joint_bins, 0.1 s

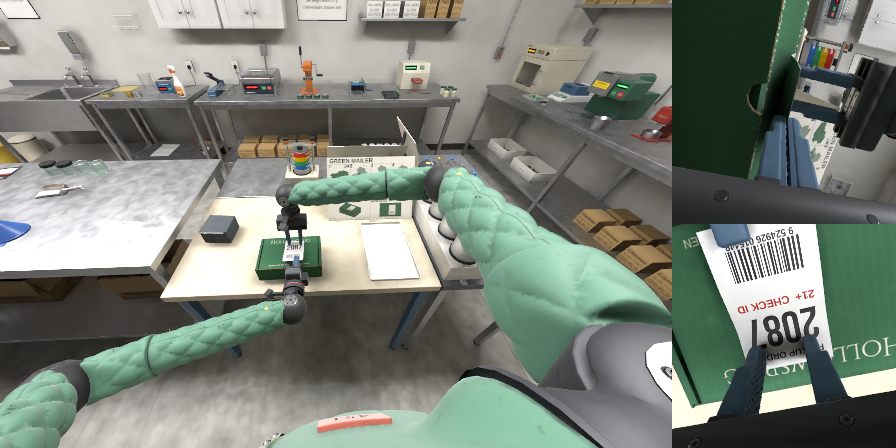R joints 76 27 -97 90 84 -78 -105, 770 -30 89, -14 3 -99, 20 98 0, 34. L joints 41 33 -88 115 -39 -72 1, 671 -22 92, 97 -19 -17, 17 -3 98, 0. Torso joints 807. Base. Camera 144 -23 770, 69 -20 -69, -27 -96 0

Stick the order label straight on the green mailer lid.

128 128 128 128 128 128 128 80 128 128 128 128 128 128 128 24 128 128 128 128
